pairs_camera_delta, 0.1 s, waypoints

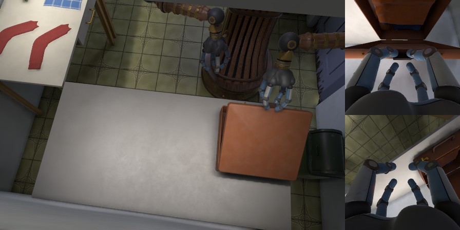R 232 -263 1447, 10 71 69, 9 69 -72, 55, tips 0 -37 179, 37 0 179, 0 37 179, -38 0 179. L 453 -47 1211, -8 88 47, 78 -24 58, 40, tips 0 30 179, 30 0 179, 0 -30 179, -30 0 179. Base. Camera 1477, -2 -34 -94

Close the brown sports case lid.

R: position x=+0 y=+0 z=-1 rotation rx=+0.3 ry=-0.5 rz=-0.6 grip=+1 thumb thumb_x=+0 thumb_y=+0 thumb_z=+0 index index_x=+0 index_y=+0 index_z=+0 middle middle_x=+0 middle_y=+0 middle_z=+0 ring ring_x=+0 ring_y=+0 ring_z=+0 | L: position x=+4 y=-12 z=+44 rotation rx=+0.8 ry=+0.1 rz=-0.1 grip=-1 thumb thumb_x=+0 thumb_y=-1 thumb_z=-1 index index_x=-1 index_y=+0 index_z=+0 middle middle_x=+0 middle_y=+0 middle_z=+0 ring ring_x=+0 ring_y=+0 ring_z=+0 | base forward=+0 left=+0 turn_left=+0.0
